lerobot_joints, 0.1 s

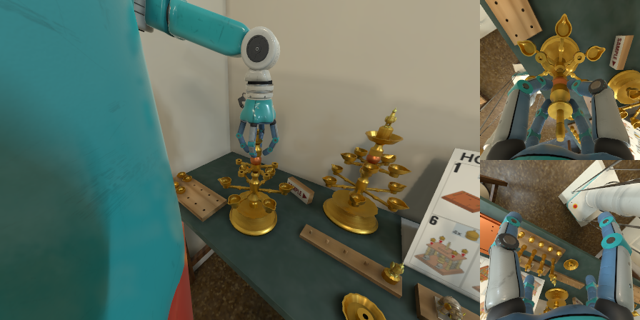R joints 64 47 -70 137 75 -94 6, 276 -150 250, 0 0 -100, -8 100 0, 126, tips 0 -73 123, 72 0 123, 0 72 123, -72 0 123. L joints 58 89 -73 124 86 -71 -92, 349 389 244, 0 0 -100, 77 64 0, 32, tips 0 23 123, 23 0 123, 0 -23 123, -23 0 123. Torso joints 556. Base. Head 60 28. Camera 121 79 418, 44 76 -47, 87 -50 0
{"right_j1.pos": 64.0, "right_j2.pos": 46.8, "right_j3.pos": -69.5, "right_j4.pos": 137.0, "right_j5.pos": 75.2, "right_j6.pos": -94.1, "right_j7.pos": 5.7, "right_grip.pos": 100, "right_thumb_x.pos": 0.0, "right_thumb_y.pos": -72.6, "right_thumb_z.pos": 123.2, "right_index_x.pos": 72.4, "right_index_y.pos": 0.0, "right_index_z.pos": 123.3, "right_middle_x.pos": 0.0, "right_middle_y.pos": 72.4, "right_middle_z.pos": 123.3, "right_ring_x.pos": -72.4, "right_ring_y.pos": 0.0, "right_ring_z.pos": 123.3, "left_j1.pos": 58.0, "left_j2.pos": 89.5, "left_j3.pos": -72.5, "left_j4.pos": 123.7, "left_j5.pos": 86.0, "left_j6.pos": -70.9, "left_j7.pos": -92.2, "left_grip.pos": 25, "left_thumb_x.pos": 0.0, "left_thumb_y.pos": 22.5, "left_thumb_z.pos": 122.7, "left_index_x.pos": 22.7, "left_index_y.pos": 0.0, "left_index_z.pos": 122.7, "left_middle_x.pos": 0.0, "left_middle_y.pos": -22.7, "left_middle_z.pos": 122.6, "left_ring_x.pos": -22.6, "left_ring_y.pos": 0.0, "left_ring_z.pos": 122.9, "t1.pos": 556.0, "forward.pos": 0.0, "left.pos": 0.0, "turn_left.pos": 0.0, "pan.pos": 60.1, "tilt.pos": 28.2}

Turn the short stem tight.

{"right_j1.pos": 64.1, "right_j2.pos": 46.8, "right_j3.pos": -69.4, "right_j4.pos": 137.0, "right_j5.pos": 75.4, "right_j6.pos": -94.1, "right_j7.pos": 5.7, "right_grip.pos": 100, "right_thumb_x.pos": 0.0, "right_thumb_y.pos": -72.5, "right_thumb_z.pos": 123.2, "right_index_x.pos": 72.3, "right_index_y.pos": 0.0, "right_index_z.pos": 123.3, "right_middle_x.pos": 0.0, "right_middle_y.pos": 72.3, "right_middle_z.pos": 123.3, "right_ring_x.pos": -72.3, "right_ring_y.pos": 0.0, "right_ring_z.pos": 123.3, "left_j1.pos": 57.2, "left_j2.pos": 89.6, "left_j3.pos": -71.4, "left_j4.pos": 123.8, "left_j5.pos": 86.1, "left_j6.pos": -71.2, "left_j7.pos": -64.8, "left_grip.pos": 26, "left_thumb_x.pos": 0.0, "left_thumb_y.pos": 23.0, "left_thumb_z.pos": 122.6, "left_index_x.pos": 22.4, "left_index_y.pos": 0.0, "left_index_z.pos": 122.5, "left_middle_x.pos": 0.0, "left_middle_y.pos": -23.0, "left_middle_z.pos": 122.6, "left_ring_x.pos": -23.4, "left_ring_y.pos": 0.0, "left_ring_z.pos": 122.9, "t1.pos": 555.9, "forward.pos": -0.1, "left.pos": 0.0, "turn_left.pos": 0.0, "pan.pos": 60.0, "tilt.pos": 28.2}
